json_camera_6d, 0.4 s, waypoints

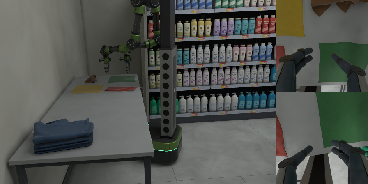R -105 -221 2516, 4 96 29, 7 -29 95, 49, tips 0 -34 146, 12 33 147, -12 33 147. L -314 -218 2533, 5 95 30, 7 -30 95, 49, tips 0 33 146, 12 -33 147, -12 -33 147. Base. Camera 1452, -4 -95 -30
{"right": {"position": [-0.105, -0.221, 2.516], "rotation": [-0.996, 0.021, 0.084, 0.075, -0.291, 0.954], "gripper": 0.049, "thumb": [0.000, -0.034, 0.146], "index": [0.012, 0.033, 0.147], "middle": [-0.012, 0.033, 0.147]}, "left": {"position": [-0.314, -0.218, 2.533], "rotation": [-0.996, 0.023, 0.081, 0.071, -0.299, 0.952], "gripper": 0.049, "thumb": [0.000, 0.033, 0.146], "index": [0.012, -0.033, 0.147], "middle": [-0.012, -0.033, 0.147]}, "base": [0.000, 0.000, 0.000]}

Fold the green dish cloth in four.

{"right": {"position": [-0.073, -0.229, 2.643], "rotation": [-0.999, 0.048, 0.005, -0.010, -0.300, 0.954], "gripper": 0.050, "thumb": [0.000, -0.033, 0.146], "index": [0.012, 0.032, 0.147], "middle": [-0.012, 0.033, 0.147]}, "left": {"position": [-0.284, -0.220, 2.645], "rotation": [-0.999, 0.044, 0.005, -0.008, -0.296, 0.955], "gripper": 0.049, "thumb": [0.000, 0.034, 0.146], "index": [0.012, -0.033, 0.147], "middle": [-0.012, -0.033, 0.147]}, "base": [0.000, 0.000, 0.000]}
